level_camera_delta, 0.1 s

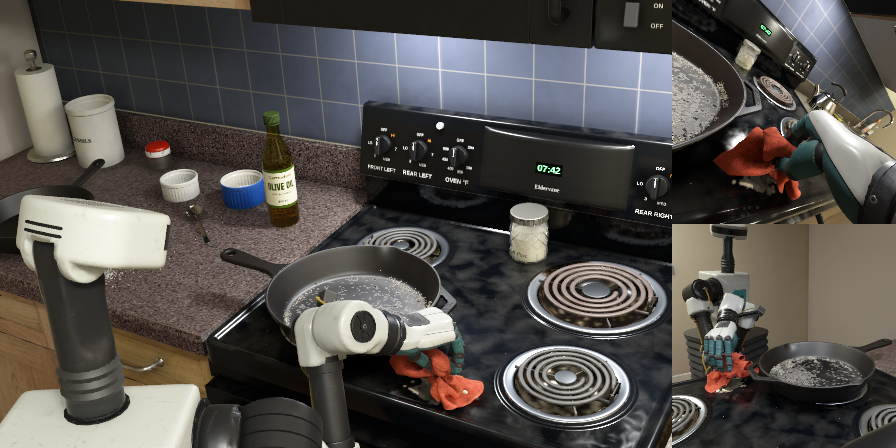R 85 837 1138, 29 93 21, 80 -36 48, 3, tips 16 34 125, 22 51 126, 4 53 126, -13 48 122, -27 49 110. Camera 1801, -4 46 89, 100 9 0

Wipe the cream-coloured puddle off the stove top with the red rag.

R526486511501499498497t501518493i498490496m500495497r500499500l500500500
